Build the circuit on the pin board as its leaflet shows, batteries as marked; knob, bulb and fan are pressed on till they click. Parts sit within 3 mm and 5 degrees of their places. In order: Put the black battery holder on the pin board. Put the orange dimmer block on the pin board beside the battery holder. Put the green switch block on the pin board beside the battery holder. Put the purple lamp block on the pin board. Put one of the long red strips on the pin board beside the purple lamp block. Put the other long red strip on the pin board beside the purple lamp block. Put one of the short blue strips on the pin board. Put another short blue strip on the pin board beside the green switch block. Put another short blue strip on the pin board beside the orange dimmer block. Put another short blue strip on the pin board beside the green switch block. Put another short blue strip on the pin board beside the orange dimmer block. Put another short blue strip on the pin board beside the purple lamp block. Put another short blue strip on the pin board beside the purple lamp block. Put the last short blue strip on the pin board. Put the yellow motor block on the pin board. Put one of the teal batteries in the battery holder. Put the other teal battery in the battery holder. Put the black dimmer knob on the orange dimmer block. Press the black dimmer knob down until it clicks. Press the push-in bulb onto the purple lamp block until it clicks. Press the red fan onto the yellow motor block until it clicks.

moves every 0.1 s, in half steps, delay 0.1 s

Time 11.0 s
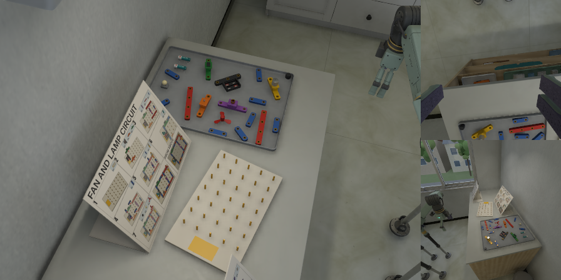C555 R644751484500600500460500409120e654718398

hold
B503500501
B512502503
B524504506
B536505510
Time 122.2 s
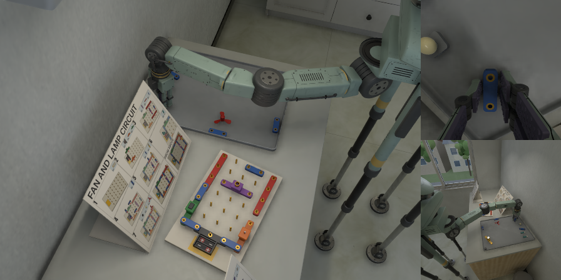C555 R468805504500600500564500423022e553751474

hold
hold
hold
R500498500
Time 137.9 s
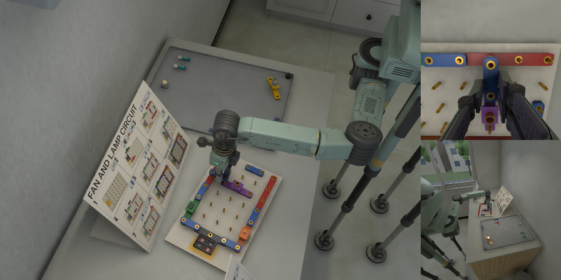C555 R520796422500600500546500589019e609737413

R500514500
R500516500
R500518500
R500514500
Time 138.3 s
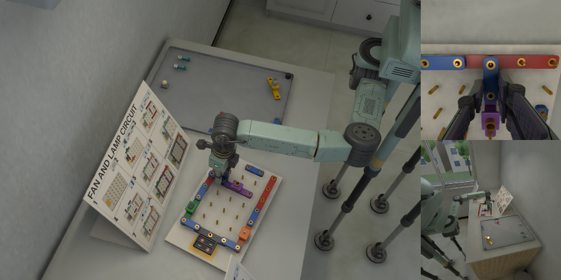C555 R519799422500600500546500589019e609739413

R500508500
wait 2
R500500500500500500510
R500498500500500500509
R500492500
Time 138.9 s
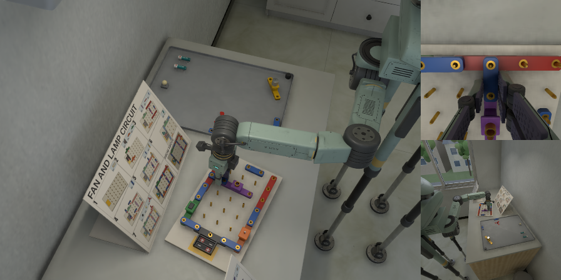C555 R519800422500600500546500589019e609740413

R500482502
R500458502
R504438509500498500500
R518438531500484500500
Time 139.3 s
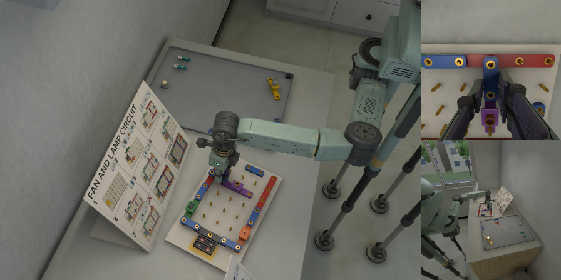C555 R520794422500600500546500589023e609737413

R532452554500468500507
R537472567500452500500
R538488571500442500500
R540498572501436498500
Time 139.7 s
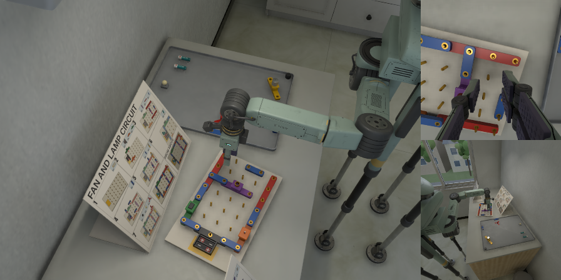C555 R526785434499600500520500598034e614730414

R543500576501432498500e516492498
R543500574502432500500e515508492
R541500574502432500500e510498498
R540500572502434500500e501506498
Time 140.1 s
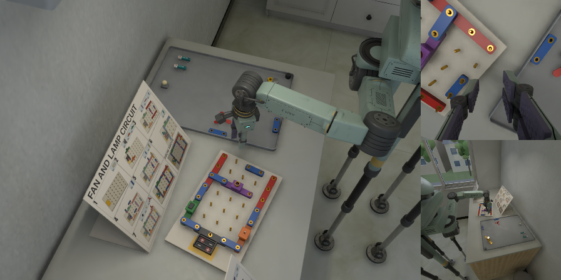C555 R535785450499600500471500596034e618727414

R540500572500434500500e498502500
R541502574502434500500e492510500
R541500576502432500500e492500502
R540500571501434498500e486500503
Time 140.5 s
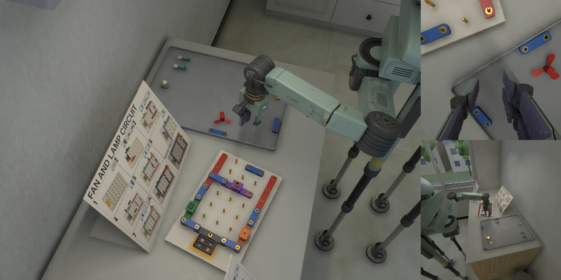C555 R544785466499600500429500570034e618727414

R540500572501434498500e481496507
R538502569502438500500e475504508
R534500564500442500500e473508507
R521500536500466498500e482506502
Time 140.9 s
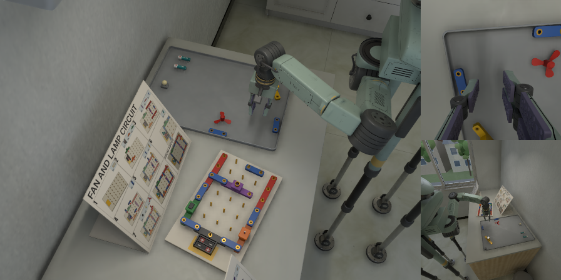C555 R553785482500600500405500530034e614726415

R507500513501488498500
hold
hold
R500500500500500500500 B499500500
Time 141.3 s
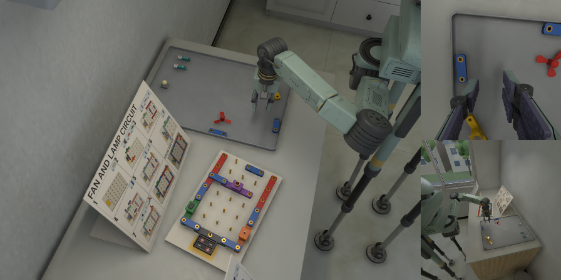C555 R554785485500600500402500520034e612727415

B490500500
B476501500
B463501500
B459500500
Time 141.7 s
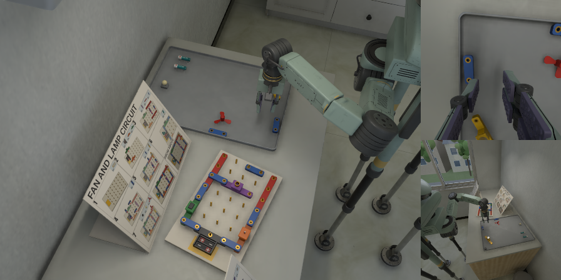C555 R560785483501600500402501520034e616727414

B467500500
R498502500 B483500500
hold
hold
